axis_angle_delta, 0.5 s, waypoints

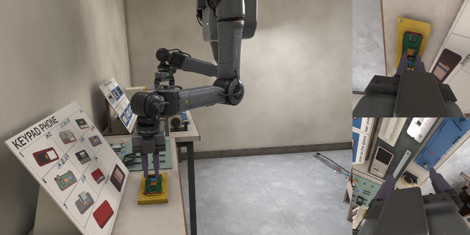R 284 -242 975, 0 0 -100, -71 -71 0, 94. L 331 487 856, 0 -1 -100, 100 1 0, 21. Base. Camera 265 1272 1213, -2 -97 -24, -100 3 -5

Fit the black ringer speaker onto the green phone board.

right position: 0.0 0.0 0.0
left position: -0.4 2.8 -1.3; rotation: 0.99 0.12 0.02 0.3; gripper: 2.0
